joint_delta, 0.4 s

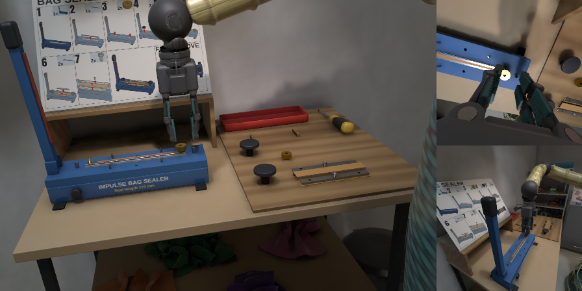R joints 116 36 64 104 -72 -76 100, 729 -109 120, 0 0 -100, -62 -78 0, 35. Torso joints 533. Base. Camera 80 422 435, 66 -64 -40, -72 -69 -7

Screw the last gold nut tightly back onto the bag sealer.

R515592527570484450157500 B500500500
